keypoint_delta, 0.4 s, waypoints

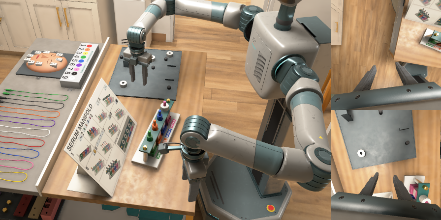R -115 1037 1295, 1 100 0, 90 -1 -43, 54. L 89 904 594, 0 100 0, -19 0 98, 71. Base. Camera 1181, 1 69 72, 100 -2 0

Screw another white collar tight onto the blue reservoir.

R403587623493500477506500522 L500500500500501500500500500
